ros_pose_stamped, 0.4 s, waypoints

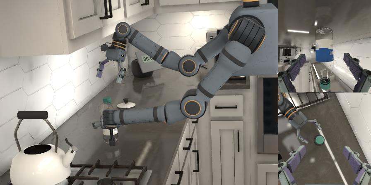R 661 -78 264, 30 31 -90, 88 -46 14, 106. L 650 -9 84, 32 -85 -41, 94 35 1, 106. Camera 90 1671 678, 23 -94 -25, -97 -22 -8
right_pose: {position: {x: 0.6606, y: -0.0781, z: 0.2643}, orientation: {x: -0.826, y: -0.519, z: -0.213, w: 0.052}}
right_gripper: {position: 0.1060}
left_pose: {position: {x: 0.6499, y: -0.0089, z: 0.0841}, orientation: {x: 0.481, y: 0.690, z: -0.307, w: 0.446}}
left_gripper: {position: 0.1060}

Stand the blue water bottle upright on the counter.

right_pose: {position: {x: 0.6606, y: -0.0776, z: 0.2643}, orientation: {x: -0.826, y: -0.520, z: -0.213, w: 0.052}}
left_pose: {position: {x: 0.6288, y: 0.0468, z: 0.1101}, orientation: {x: 0.481, y: 0.688, z: -0.309, w: 0.447}}
